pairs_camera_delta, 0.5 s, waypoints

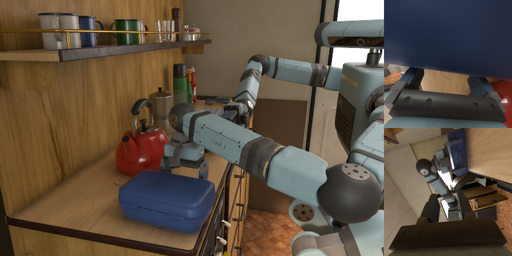R 112 -7 977, -44 36 -83, 12 93 34, 40. L -20 139 816, 1 95 30, -92 -11 37, 94. Camera 1212, 0 -96 -29

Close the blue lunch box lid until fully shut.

R: position x=+0 y=+0 z=+0 | L: position x=-9 y=+5 z=-16 rotation rx=+0.0 ry=-0.7 rz=-0.2
